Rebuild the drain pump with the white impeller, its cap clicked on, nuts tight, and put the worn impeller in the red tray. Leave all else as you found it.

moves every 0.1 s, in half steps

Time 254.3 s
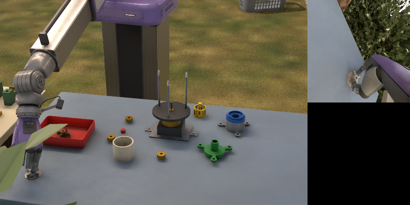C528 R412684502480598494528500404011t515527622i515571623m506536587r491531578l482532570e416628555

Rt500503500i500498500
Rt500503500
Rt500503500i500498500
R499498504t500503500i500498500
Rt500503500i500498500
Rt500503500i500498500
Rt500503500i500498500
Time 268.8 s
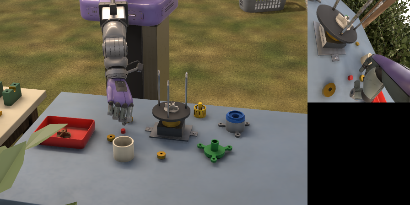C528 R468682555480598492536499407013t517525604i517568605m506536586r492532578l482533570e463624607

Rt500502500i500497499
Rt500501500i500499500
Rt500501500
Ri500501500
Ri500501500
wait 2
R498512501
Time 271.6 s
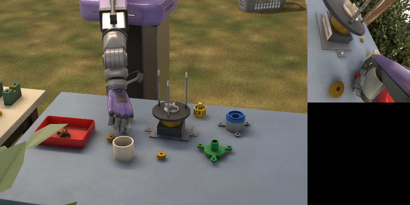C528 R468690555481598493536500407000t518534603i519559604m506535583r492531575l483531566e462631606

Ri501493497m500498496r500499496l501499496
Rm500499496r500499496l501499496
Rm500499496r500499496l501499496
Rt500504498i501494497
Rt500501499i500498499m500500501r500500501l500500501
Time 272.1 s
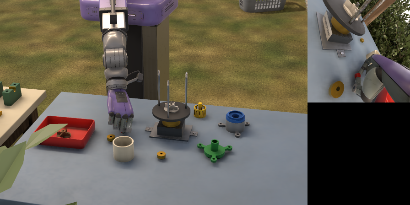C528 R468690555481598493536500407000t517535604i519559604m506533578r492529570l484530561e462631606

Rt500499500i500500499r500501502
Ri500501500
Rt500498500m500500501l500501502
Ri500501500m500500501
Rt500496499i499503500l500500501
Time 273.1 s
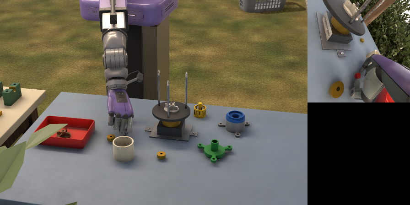C528 R468690555481598493536500407010t517527604i517568605m507535584r491531577l482532568e462631606

Rm500501503r500500502l500501503
Rm500501502
hold
Rl500500501
hold
hold
R499498504
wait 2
Rt500501500i500498500
Rt500505500i501495499
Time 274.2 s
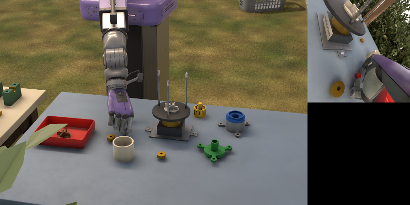C528 R469690555481598493536500407010t518528604i517568605m507536586r491531578l482532570e462631606

hold
Ri501495499
Ri500496500
Rt500501500i500496500
Rt500502500i500496499
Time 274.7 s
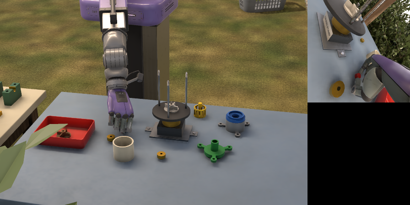C528 R469690555481598493536500407001t518533604i518561605m507536586r491531578l482532570e462631606

Rt500503500i501495499
Rt500500499i500499499r500500499
Rt501502498i501497498m500500498r500499497l501500499
Rt501505497i501495497m500498496r500499496l501499496
Rm500498496r500499496l502499496
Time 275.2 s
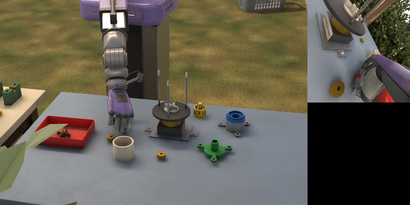C528 R469690555481598493536500407000t518534603i519559604m507535585r491531577l482532568e462631606

Rt500506498i501493497m500498496r500499496l502499496
Rm500498496r500499496l502500496
Rm500499496r500499496l501499496
Rm500499496r500499496l501499496
Rm500499496r500499496l500499496
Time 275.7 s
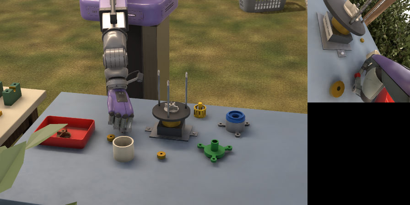C528 R469690555481598493536500407000t518535604i519559604m507533578r492529572l484530562e462631606

Rm500499496r500499496
Rt500503498i501496498m500500499r500500499l500500499
Rt500499500i500500499m500501502r500501502l500500502
Ri500501500
hold
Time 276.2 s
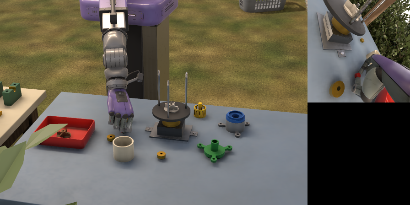C528 R469690555481598493536500407000t518534604i519561605m507533578r492530571l483530561e462631606

Rt500499500i500501500m500500501
Rt500498500
Rt500494501i499505501m500500501l500500501
Rt500492502i499508501m500501503r500501503l500501505
Rt500495500i499506500m499502506
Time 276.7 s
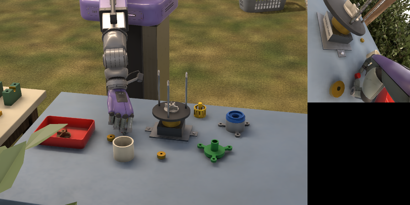C528 R469690555481598493536500407008t518527605i518567606m507533580r492530573l483530563e462631606

Rm499503506r500501503l500500505
Rm500501503r500501503l500500504
Ri500499500m500501503
Rm500501502r500500502
Rm500501502l500501502
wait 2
R499498502l499501501
R501498504
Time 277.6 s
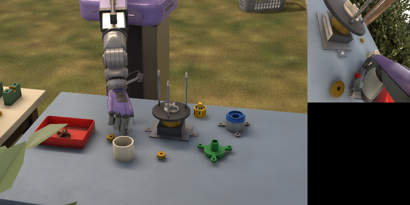C528 R469690555481598493536500407010t518527604i518568605m506536586r492531578l483531569e463631606

Rl500501501
Rl500501501
Rt499502500i500498500
Rt500505500i501495500
Rt500505500l500500501
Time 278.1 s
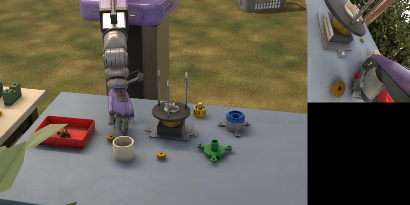C528 R469690555481598493536500407006t518529604i518565605m506536586r492531578l482532570e463631607

Ri501495499
Rt500502500i501495499
Rt500502500i501495499
Rt500502500i500495499
Rt500499499i500499499
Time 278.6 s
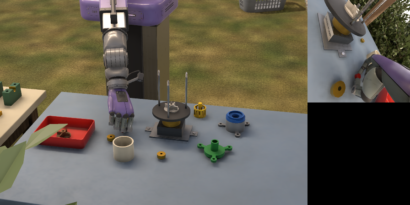C528 R469690555481598493536500407000t518532605i519559604m506536586r492531578l482532570e463631607

Rt500502498i500497498m500500499r500500498l501500499
Rt501505497i501496497m500498496r500499496l501499496
Ri501495497l502499496
Rt500506498i501493497m500498496r500499496l502499496
Rt500503499i501495498m500498496r500499496l502500496
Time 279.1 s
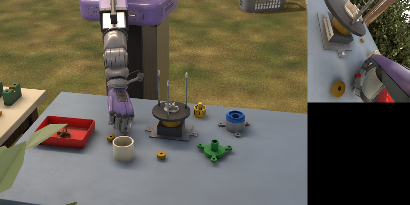C528 R469690555481598493536500407000t518534604i519559604m507534582r492530574l483531566e463631607

Rt499501499i500497498m500498496r500499496l501499496
Ri501496498m500499496r500499496
Rm500500497r500499496l500500498
R498488501
R499470502
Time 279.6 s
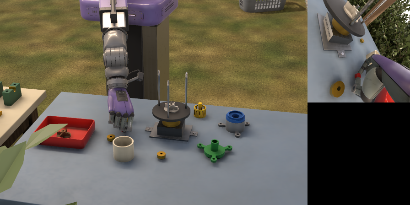C528 R469689555481598493536500407000t518534604i519559604m507533577r492529570l483531561e463630607

R499446502
R502420501500502500500
R506402500500504500500
R512390501500506500500m500500499r500501498l500500501
R518388501500506500500t500502499
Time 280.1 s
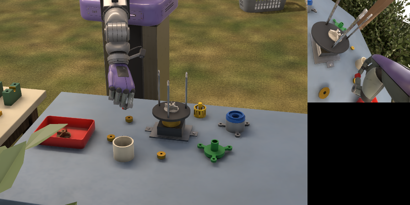C528 R471666555481598494533500406000t518534604i519559604m507533577r492529569l483531561e464614608

R525386500500506500500i501495497m500500498r500500497l501500500
R535390499500506500500t500503498i501494497m500500497r500500496l501500499
R546394500500504500500t500504498m500499496l501500498
R558402499500504500500t500504497i501493496m500500496r500500496l500500498
R571414498500506500500t500505497i501492496m500500497r499500496l500500498
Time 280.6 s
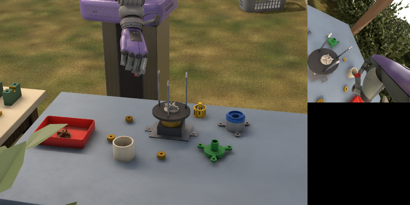C528 R482640555480598495529501404000t518535604i519559604m507533572r492529566l483531558e474591608

R583430498500506500500m500500498
R594448498500504500500t500504497
R591474500501504498500
R575500499501504498500
R546526500
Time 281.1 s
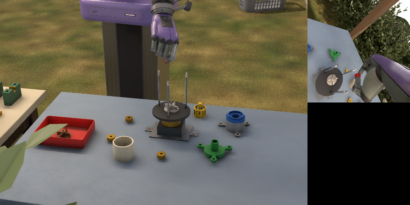C528 R504632554480598496524501403000t518535604i519559604m507532571r492529564l483531557e493583606

R520548501
R504570501t499502499i501494497m500500499
R499592502t500500499i501496498m500500501r500500499l501500502
R498596501m500500503r500501501l501500503
R498584501t500502498i501495497
